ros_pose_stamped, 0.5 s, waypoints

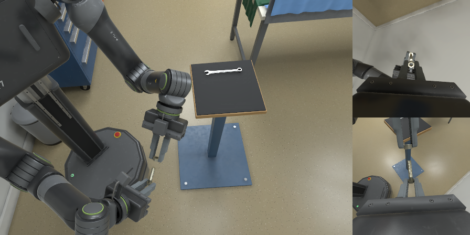R 548 31 157, -7 70 -71, 97 20 11, 16. L 526 101 219, 23 -68 -69, 95 32 -1, 16. Camera 751 -19 824, -38 35 -86, 74 67 -5
right_pose: {position: {x: 0.5477, y: 0.0315, z: 0.1573}, orientation: {x: -0.567, y: -0.732, z: -0.275, w: 0.258}}
right_gripper: {position: 0.0157}
left_pose: {position: {x: 0.5261, y: 0.1008, z: 0.2193}, orientation: {x: 0.533, y: 0.750, z: -0.232, w: 0.315}}
left_gripper: {position: 0.0160}

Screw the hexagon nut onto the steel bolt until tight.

right_pose: {position: {x: 0.5478, y: 0.0313, z: 0.1573}, orientation: {x: -0.567, y: -0.732, z: -0.275, w: 0.259}}
right_gripper: {position: 0.0003}
left_pose: {position: {x: 0.5285, y: 0.0944, z: 0.2144}, orientation: {x: 0.532, y: 0.751, z: -0.235, w: 0.312}}
left_gripper: {position: 0.0003}
